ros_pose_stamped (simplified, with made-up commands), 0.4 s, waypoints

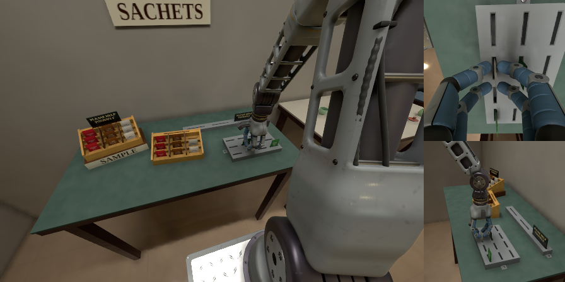R 710 -139 65, 0 0 -100, 100 0 0, 7, tips 19 -11 147, 18 12 147, -18 12 147, -18 -12 147. Camera 306 168 527, 71 -20 -68, -27 -96 0
pose: {position: {x: 0.7105, y: -0.1389, z: 0.0649}, orientation: {x: -0.707, y: -0.707, z: -0.001, w: 0.002}}
gripper: {position: 0.0073}
thumb: {thumb_x: 0.0185, thumb_y: -0.0111, thumb_z: 0.1466}
index: {index_x: 0.0184, index_y: 0.0122, index_z: 0.1465}
middle: {middle_x: -0.0184, middle_y: 0.0117, middle_z: 0.1469}
ring: {ring_x: -0.0184, ring_y: -0.0118, ring_z: 0.1466}

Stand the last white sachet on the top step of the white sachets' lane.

pose: {position: {x: 0.7104, y: -0.1389, z: 0.0681}, orientation: {x: -0.710, y: -0.704, z: 0.002, w: 0.000}}
gripper: {position: 0.0000}
thumb: {thumb_x: 0.0185, thumb_y: -0.0047, thumb_z: 0.1466}
index: {index_x: 0.0184, index_y: 0.0046, index_z: 0.1466}
middle: {middle_x: -0.0184, middle_y: 0.0040, middle_z: 0.1470}
ring: {ring_x: -0.0184, ring_y: -0.0042, ring_z: 0.1467}
